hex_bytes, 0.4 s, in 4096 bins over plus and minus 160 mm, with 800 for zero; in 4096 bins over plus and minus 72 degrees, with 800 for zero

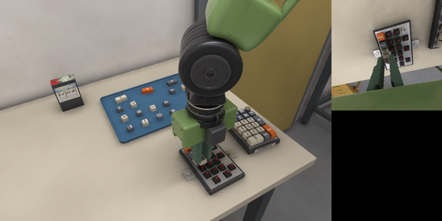R 55 409 316, 0 100 1, 89 0 45, 14. Base. Camera 452, -3 65 76, 100 5 0

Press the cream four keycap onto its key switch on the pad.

7C17F9817800800800FF0800800800
